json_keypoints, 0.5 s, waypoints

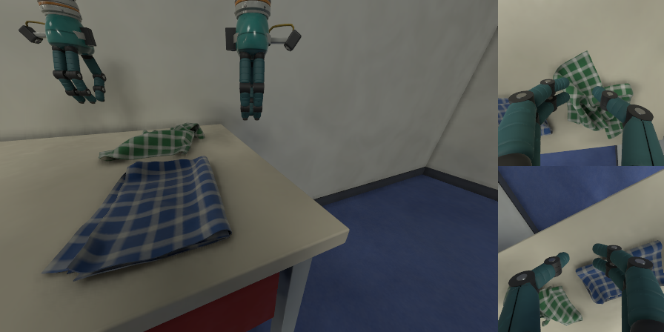R 552 -4 930, 0 1 -100, -100 0 0, 32, tips 0 -25 146, 12 24 147, -12 24 147. L 634 385 953, 0 1 -100, 99 14 0, 31, tips 0 25 146, 12 -24 147, -12 -23 147. Base. Head 0 26. Camera 192 0 975, 90 0 -44, 0 -100 0
{"right": {"points": [551.9, -5.4, 1050.3, 577.6, -3.9, 930.3, 525.8, -4.1, 930.4], "thumb": [0.0, -24.9, 145.8], "index": [11.5, 23.9, 146.8], "middle": [-11.5, 24.1, 147.0]}, "left": {"points": [634.9, 384.1, 1073.5, 659.8, 388.6, 953.4, 608.9, 381.3, 953.6], "thumb": [0.0, 24.9, 145.9], "index": [11.5, -23.8, 146.5], "middle": [-11.5, -23.4, 146.9]}, "base": [0.0, 0.0, 0.000], "head": [0.000, 0.451]}

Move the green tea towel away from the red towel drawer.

{"right": {"points": [551.8, -5.5, 1050.4, 577.6, -3.9, 930.4, 525.8, -4.1, 930.4], "thumb": [0.0, -24.6, 145.3], "index": [11.5, 24.0, 146.7], "middle": [-11.5, 24.2, 147.0]}, "left": {"points": [649.3, 331.8, 1073.1, 674.6, 334.1, 953.0, 623.1, 331.4, 953.2], "thumb": [0.0, 25.0, 145.8], "index": [11.5, -23.9, 146.4], "middle": [-11.5, -23.5, 146.9]}, "base": [16.9, -6.5, 0.087]}
